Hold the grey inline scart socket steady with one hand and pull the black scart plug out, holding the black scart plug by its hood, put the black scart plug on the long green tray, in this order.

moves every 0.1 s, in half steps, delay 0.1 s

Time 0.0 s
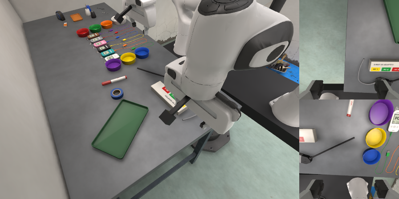C551 R483588423500600500440500580080e563502505 L524596310500600500440500580080e632507344

hold
R507504498500496500500 L503502505500506500500
R516510496499490502500 L506506514500516500500
R532520490498478501500 L512514531499530502500
R546530484498466501500 L519520549499546504500
R557538481497460503500 L523526559497556503500
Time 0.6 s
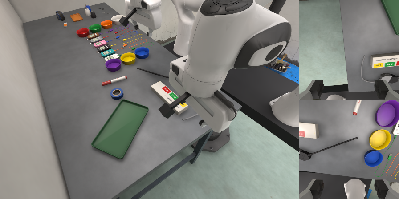C551 R490593421499600499427500569080e564502507 L526599317499600500460499592080e635506346

R562542480495458505500 L524526561497560503500
R564542479495456503500 L526528562499560504500
R566542479496456501500 L525528563501562504500
R564542479496456501500 L525528563501562504500
R564544481495456503500 L527528564501560504500
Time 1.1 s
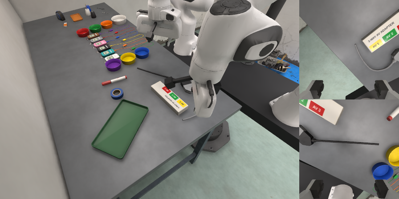C551 R507604415498600494405500532080e564503510 L533607334495600501520500598080e641504352

R566544479493456502500 L526528562501560502500
R564542479494456500500 L525528563503562503500
R560542478492458498500 L525528565503562503500
R559544477490462499500 L525528563503560503500
R551548473484468498500 L521536564507556506500
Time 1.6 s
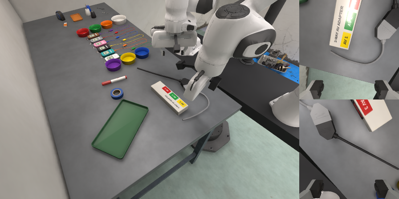C551 R525616409500599488400499491080e559502506 L541615352494600506572500569080e645503355

R544552469477474493500 L519546564514552510500
R533550472477482493500 L515552558518542509500
R526542476478488496500 L508550550520532510500
R523536479481490494500 L506546543520526510500
R515530484485492496500 L504538537519520507500
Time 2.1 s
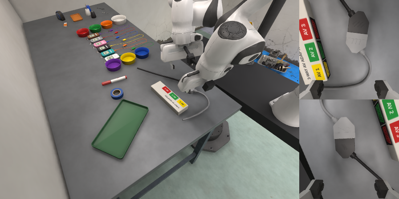C551 R534629401509595469404501473080e551501492 L544628367490596525593500536080e638504356

R512524487488494497500 L502530528513514504500
R509514492494496498500 L502516515508508502500
hold
hold
L500500500
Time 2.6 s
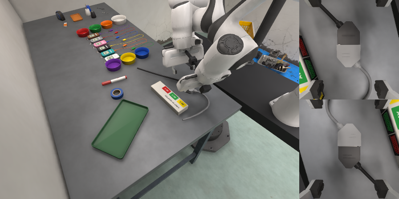C551 R536632399511593464405500470080e551502485 L545632371490594533595500530080e634506355

hold
hold
hold
Le499500489
hold
Le500500485
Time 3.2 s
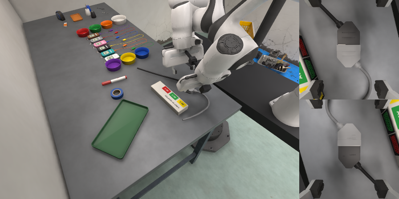C551 R536632399511593464405500470080e551502485 L545632371490594532595500530080e634506354

hold
Le500500485
hold
Le499502481
Le499502475
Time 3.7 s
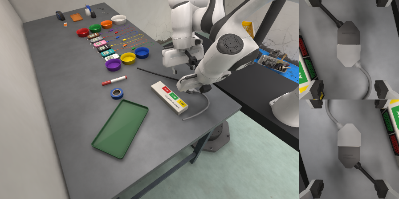C551 R536632399511593464405500470080e551502485 L545632371490594532595500530080e634506350

L500502500502500501500e499502475
R501504496494500498500 L496502507509500505500e493504473
R502510492488500497500 L494504515517500507500
R506516485487500496500 L493510519521500506500
R507520483483500493500 L493514525521500506500
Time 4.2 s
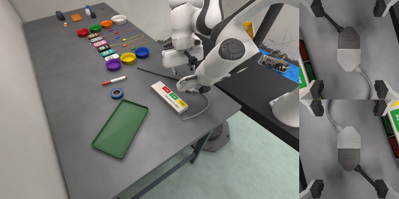C551 R536634398513590457405500470080e552503480 L544633374487590542595500530080e631508341

R506522479481500493500 L493520525519498506500
R506522479485500496500 L491526524512498503500
R506522481488500497500 L491532523506500502500
R504522485 L494534521
R504522487e515510471 L494532519
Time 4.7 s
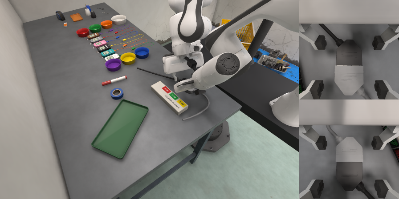C551 R538640392516583446405499470080e553506471 L542641381484585551595500530080e622516330

R505520489 L496522513
R505516491 L500512508e488506507
R502512492 Le495500509
R502508494
hold
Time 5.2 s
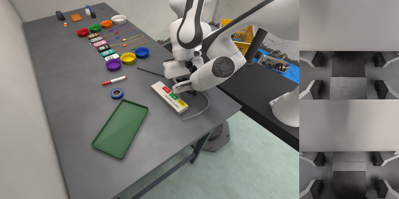C551 R539644390516583447405500470080e556508465 L541644383484585551595500530080e618518330

hold
L500500500500500500460
L500500500500500500460
L500500500500500500460
hold
hold
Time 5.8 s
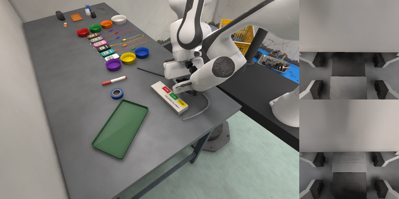C551 R539644390516583447405500470080e556508465 L541644383484585551595500530061e618518330

L500500500500500500460
L500500500500500500490
L500500500500500500490
R500500500500500500460 L500500500500500500490
R500500500500500500460
R500500500500500500460
R500500500500500500460
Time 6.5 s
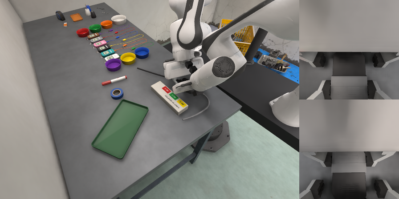C551 R539644390516583447405500470057e556508465 L541644383484585551595500530050e618518330

R500500500500500500460
R500500500500500500490
R500500500500500500490
R500500500500500500490
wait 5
R499500504
R498500508
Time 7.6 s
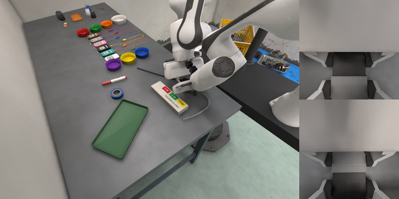C551 R539644390516583447405500470046e556508465 L541644383484585551595500530050e618518330

R494500513
R493500519
R491500524
R487500530
R486500535
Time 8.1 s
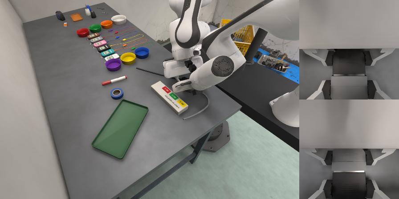C551 R538644393517583446405500470046e555507467 L541644384484585551595500530050e618518330

R488500536
R493500523
R494500513
R496500507
hold
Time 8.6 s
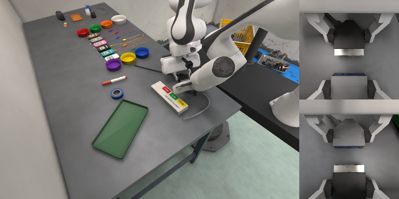C551 R536644399517583447405500470046e553506471 L541644383484585551595500530050e618518330

hold
hold
R500494500 L500500500500500500526
R501484498
R499470498500498500500
R497462497
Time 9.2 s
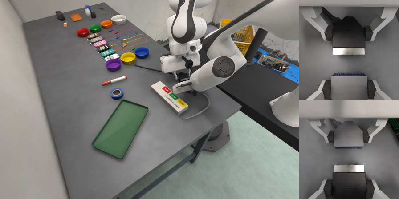C551 R536640399517583447405500469046e552505475 L541644383484585551595500530066e618518330

R496456499500498500500
R499454498 L500498500
R497452497500498500500 L502490494496500499500
R492454491499496502500 L504476485492500498500
R478456481499486502500 L508458473487500496500
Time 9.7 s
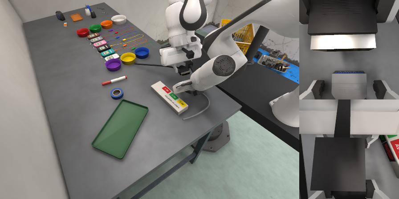C551 R534626397519583447406500466046e548502489 L542640380485587547595500530076e621515334

R462458466500476500500 L514444458483500493500
R442462450500464500500 L523438442479500492500
R422464432498452501500 L534440426474500490500
R409470426498448499500 L539448413472500490500
R403474426498446499500 L542454410472502490500
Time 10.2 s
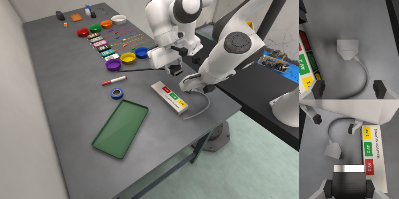C551 R517618383537583459425501434046e544503483 L549626364490595528595501531076e643503359

R403486424498444499500 L536466425477500491500
R404498421498444499500 L524476451483500493500
R400506419498444499500e473576363 L512490474
R402510420498444499500e458594371
R413514427498450499500e444600397
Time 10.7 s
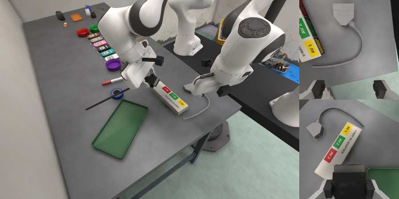C551 R490616362553584485471501404046e537521448 L554620352495599516595500530076e651503370

R425516437497456497500e436602419
R431518443497460497500
R440532449499464498500 L500500500
R451540459499470498500
R470538475497482497500
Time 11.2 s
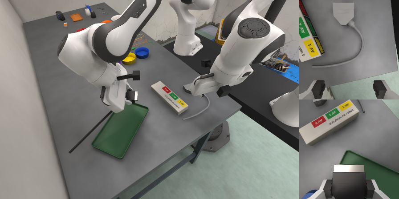C551 R472623348555583506508502400046e519550432 L554620352495599516595500530076e651503370

R485530485497492497500
R496516493
hold
hold
hold
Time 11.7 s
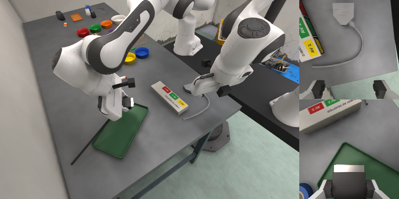C551 R470627346556583507512500401046e515557431 L554620352495599516595500530076e651503370

hold
hold
hold
R500512500
R502526501
R501546502
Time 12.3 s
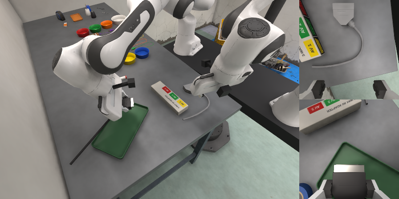C551 R470628346556583507512500401046e515558431 L554620352495599516595500530076e651503370

R501556502
R502552501
R502540501
R500528500
R500518500
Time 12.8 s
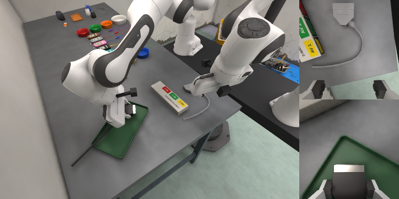C551 R470641346556583507512500401046e515562429 L554620352495599516595500530076e651503370

R500508500
hold
hold
R500500500500500500518
hold
hold
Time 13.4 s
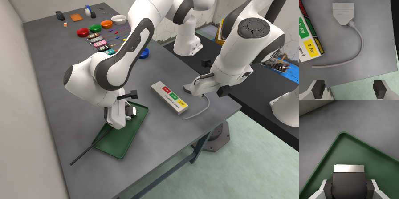C551 R470643346556583506512500401046e515562429 L554620352495599516595500530076e651503370

hold
hold
R500492500
R500480500
R500462500e510482501
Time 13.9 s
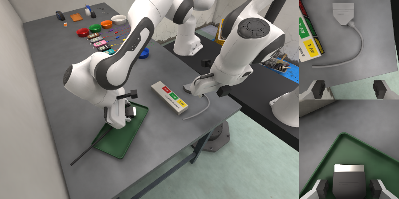C551 R470641346556583506512500401064e515561429 L554620352495599516595500530076e651503370

R503450505500500500516
R507436510
R509430519
R514428525
R516432530
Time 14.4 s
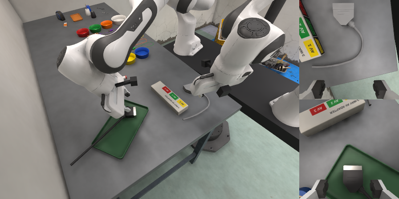C551 R473624350556583506511500401080e520548432 L554620352495599516595500530076e651503369

R512448524
R508466515
R504486507
hold
hold
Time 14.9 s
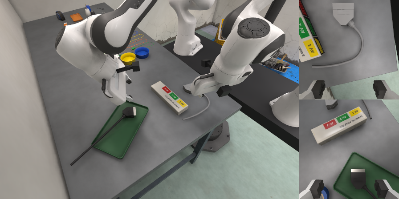C551 R475615354556583506512500401080e523540436 L554620352495599516595500530076e651503370

hold
hold
hold
hold
hold
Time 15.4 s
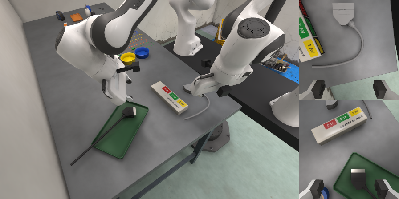C551 R475615354556583506512500401080e523541435 L554620352495599516595500530076e651503370

hold
hold
hold
hold
hold
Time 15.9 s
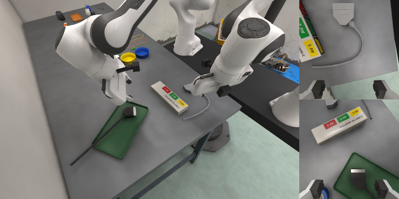C551 R475615354556583506512500401080e523541435 L554620352495599516595500530076e651503370

done
